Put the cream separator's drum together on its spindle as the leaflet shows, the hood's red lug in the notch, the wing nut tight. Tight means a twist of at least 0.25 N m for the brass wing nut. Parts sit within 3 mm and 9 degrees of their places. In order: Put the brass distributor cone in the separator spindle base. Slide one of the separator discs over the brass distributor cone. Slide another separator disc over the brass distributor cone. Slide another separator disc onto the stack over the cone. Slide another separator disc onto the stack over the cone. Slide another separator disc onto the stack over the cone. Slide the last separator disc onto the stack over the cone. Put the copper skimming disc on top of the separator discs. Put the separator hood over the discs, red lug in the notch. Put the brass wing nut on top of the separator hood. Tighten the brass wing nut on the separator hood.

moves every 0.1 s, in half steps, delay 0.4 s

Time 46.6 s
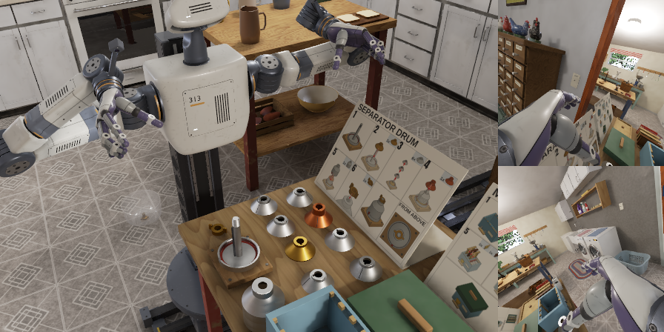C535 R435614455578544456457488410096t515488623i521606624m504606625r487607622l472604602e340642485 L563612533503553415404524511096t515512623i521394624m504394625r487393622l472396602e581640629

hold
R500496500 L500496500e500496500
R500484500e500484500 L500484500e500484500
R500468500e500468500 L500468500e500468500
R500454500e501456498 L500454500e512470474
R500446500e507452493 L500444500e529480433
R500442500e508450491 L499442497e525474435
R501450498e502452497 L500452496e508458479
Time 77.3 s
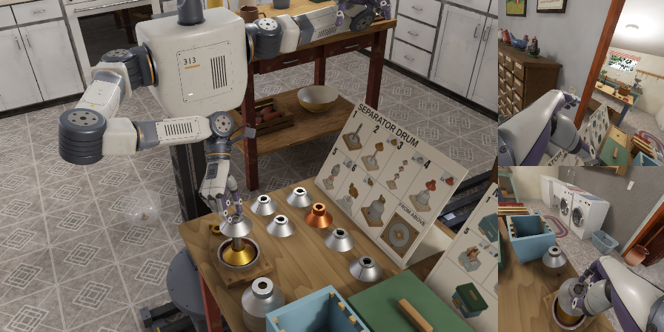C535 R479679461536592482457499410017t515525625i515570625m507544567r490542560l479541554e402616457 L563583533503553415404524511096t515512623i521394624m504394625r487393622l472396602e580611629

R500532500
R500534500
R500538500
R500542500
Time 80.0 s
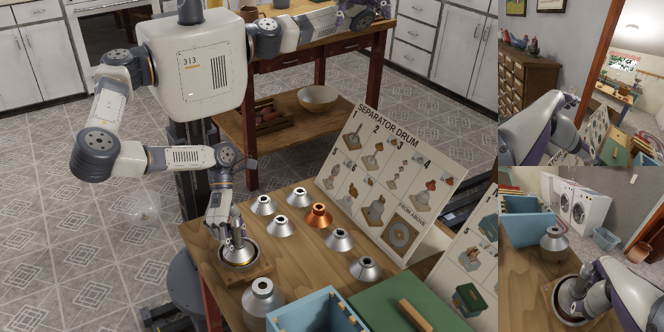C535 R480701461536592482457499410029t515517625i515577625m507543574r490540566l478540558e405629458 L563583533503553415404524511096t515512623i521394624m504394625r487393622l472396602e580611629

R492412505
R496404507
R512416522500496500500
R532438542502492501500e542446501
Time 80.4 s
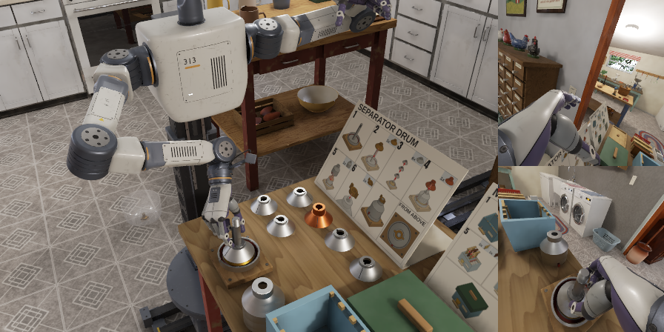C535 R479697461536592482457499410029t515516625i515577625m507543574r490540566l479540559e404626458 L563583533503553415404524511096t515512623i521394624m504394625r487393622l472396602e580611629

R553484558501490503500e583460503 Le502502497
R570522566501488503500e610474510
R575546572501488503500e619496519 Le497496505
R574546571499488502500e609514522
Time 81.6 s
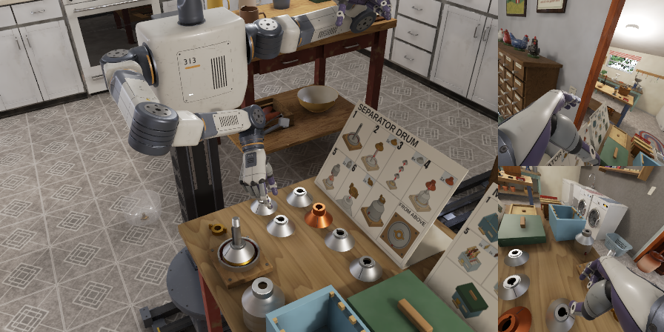C535 R504691489536593488473498404029t515516625i515577625m507543574r490540566l479539560e440619466 L563583533503553415404524511096t515512623i521394624m504394625r487393622l472396602e581611629

R500518500
hold
hold
R499500502
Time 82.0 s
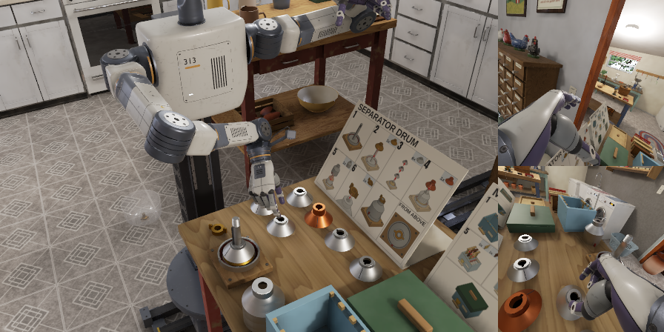C535 R509703494536593490478498403029t515516625i515577625m507543574r490540566l479539560e446626470 L563583533503553415404524511096t515512623i521394624m504394625r487393622l472396602e581611629

hold
R500508500
R501520498e498522503
R502528501e493536503
R500530500e491540504
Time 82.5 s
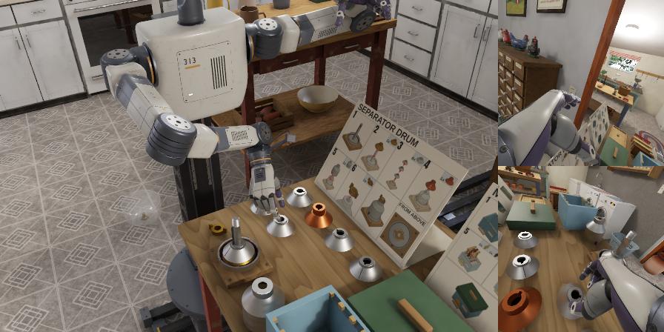C535 R509705494536593490478498402029t515516625i515577625m507543574r490540566l479539560e446628470 L563583533503553415404524511096t515512623i521394624m504394625r487393622l472396602e581611629

R500524500e492530502
R498518499 Le499498502
R500512500
hold
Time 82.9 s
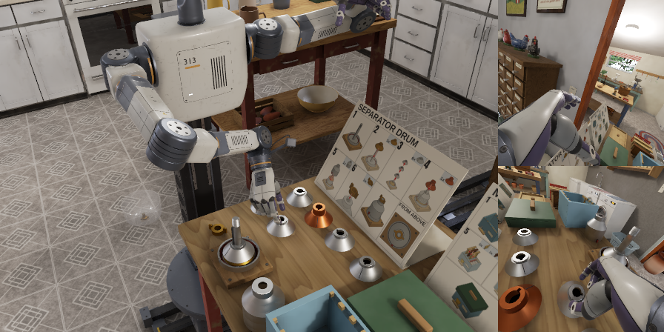C535 R509709494536593490478498402029t515516625i515577625m507543574r490540566l479539560e446632470 L563583533503553415404524511096t515512623i521394624m504394625r487393622l472396602e581611629

hold
hold
Rt500506500i500495500
hold
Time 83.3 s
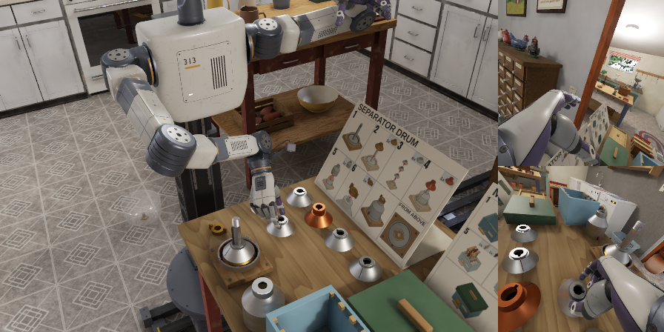C535 R509713494536593490478498402029t515516625i515577625m507543574r490540566l479539560e445636471 L563583533503553415404524511096t515512623i521394624m504394625r487393622l472396602e581611629

Ri500495500
Rt500501500i500499500
Rt501505499i501495499m500500499r500500499l500500499
Rt501506499i501494499m500500497r500500497l500500497
Rt500507499i500493499
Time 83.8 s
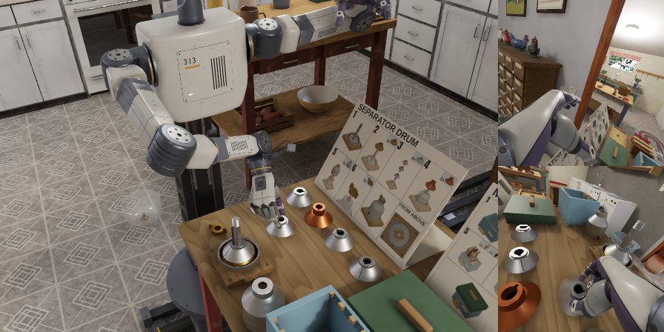C535 R509713494536593490478498402023t515520625i515573625m507543574r490540566l479539560e445636471 L563583533503553415404524511096t515512623i521394624m504394625r487393622l472396602e581611629

Ri500494499m500500497r500500497l501500497
Rt500507499m500500497r500500497l501501498
Ri501494499m500500497l501501498
Ri501493499m500500497r500500497l500501498
Rt500507499m500500497r500501498
R500500500m500501498l500501499
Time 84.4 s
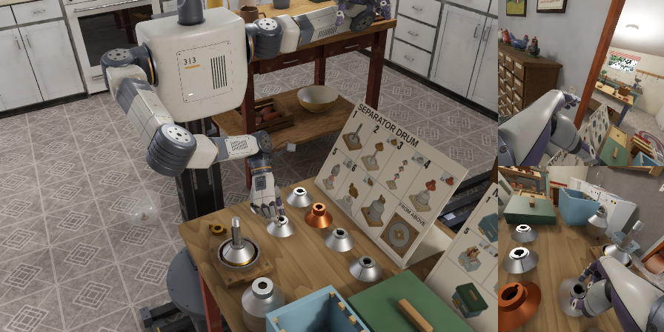C535 R509713494536593490478498402020t515522624i515571625m507543571r490540563l479539557e445636471 L563583533503553415404524511096t515512623i521394624m504394625r487393622l472396602e581611629

R500496500r500501499l500501499
R500490500
R501480498t500509498i500492498m500500499r499501498l500500499
R499464497500498500500
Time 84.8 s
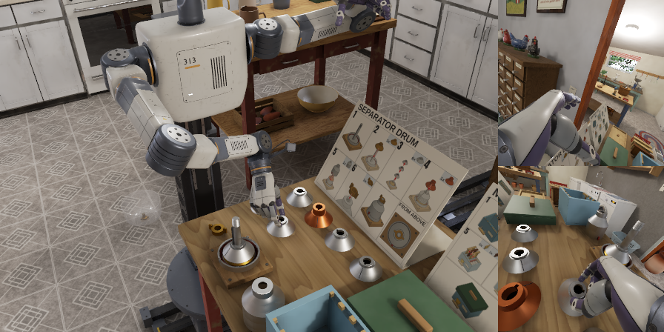C535 R509712494536593490478498402019t515523624i516571625m507543567r490541560l479540554e445636471 L563583533503553415404524511096t515512623i521394624m504394625r487393622l472396602e581611629

R496448495500494500500m500501498r500501498l500501499
R490434489500486500500
R482422479500478500500
R470416465500472500500
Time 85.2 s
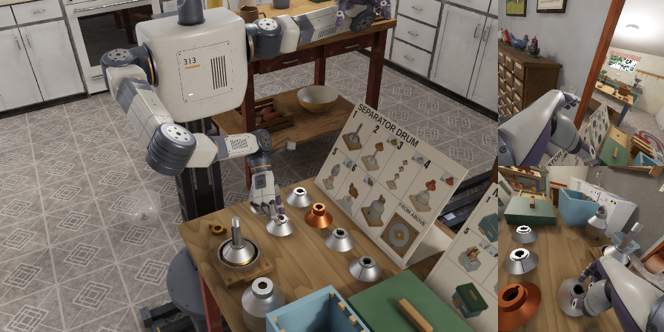C535 R509711494536593490478498402019t515523624i516570625m507544566r490541559l479541553e445635470 L563583533503553415404524511096t515512623i521394624m504394625r487393622l472396602e581611629

R459412453500468500500
R452414446500466500500
R448414443500466500500
R447418442500466500500
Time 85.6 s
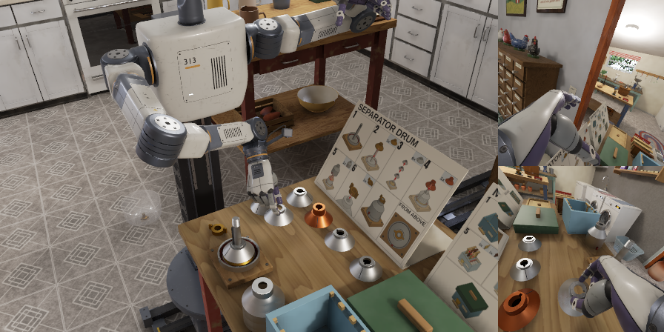C535 R508700493537593493484498401019t515524624i515570625m507545564r490542557l478542552e440625466 L563583533503553415404524511096t515512623i521394624m504394625r487393622l472396602e581611629

R445422437500466500500
R441442432500466500500
R440464431501470498500
R444490436501474498500
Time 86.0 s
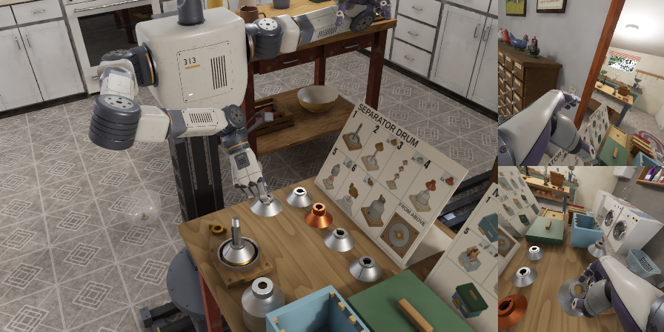C535 R499683483537593501507498400019t515524624i515570625m507545564r490542557l478542552e417607459 L563583533503553415404524511096t515512623i521394624m504394625r487393622l472396602e581611629

R450508444500476500500
R469528463499482502500
R484540480500488500500
R496540495500494500500e499518497
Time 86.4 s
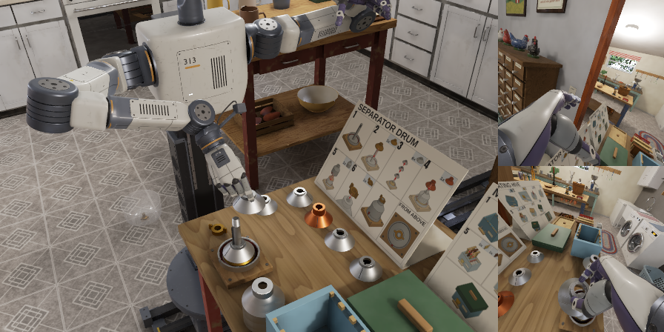C535 R487668469536593511532498405019t515524624i515570625m507545564r490542557l478542552e387598461 L563583533503553415404524511096t515512623i521394624m504394625r487393622l472396602e581611629

R499530497
R500514500
R499506502500500500500
hold
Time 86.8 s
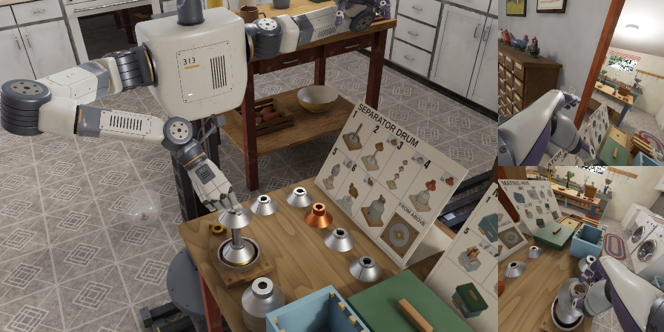C535 R480671461534593515544498410019t515524624i515570625m507545564r490542557l478542552e374601464 L563583533503553415404524511096t515512623i521394624m504394625r487393622l472396602e581611629

hold
hold
R503500499500496500500t499508499i502491499m500500499r499501499l500500499
R503504499500494500500
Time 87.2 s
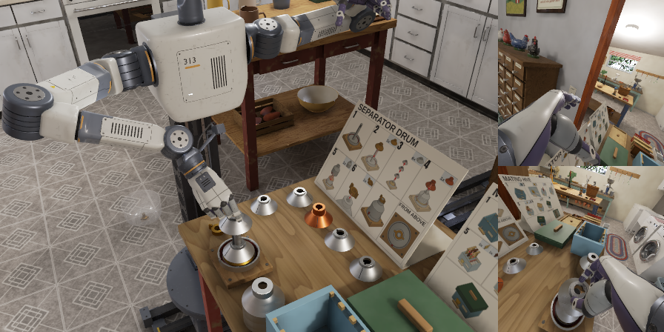C535 R479676461534593516546498411019t515524624i515570625m507545564r490542557l478542552e374603463 L563583533503553415404524511096t515512623i521394624m504394625r487393622l472396602e580611630

R502508501
R501512503
R500514500
R500516500
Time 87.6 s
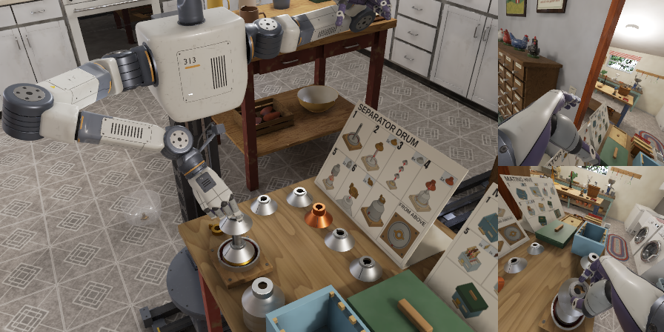C535 R480677461534593516547498412019t514524624i515570625m507545563r490543556l478542551e374603463 L563583533503553415404524511096t515512623i521394624m504394625r487393622l472396602e580611630

R500518500t502509498
R500520500
R500526500
R500530500
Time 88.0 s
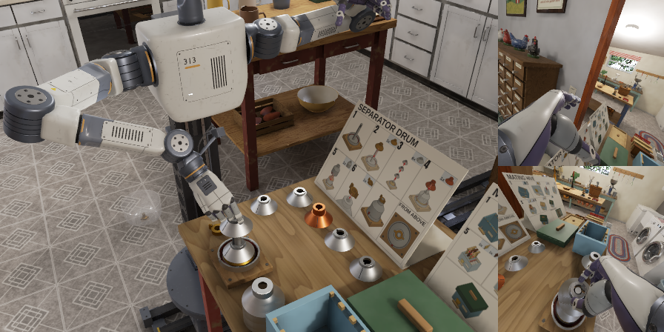C535 R480679461534593517548498412019t514523625i516570625m507545563r489543556l478542551e375604463 L563583533503553415404524511096t515512623i521394624m504394625r487393622l472396602e580611630

R500536500
R500540500
R500544500e498544499
R498544499e499546502
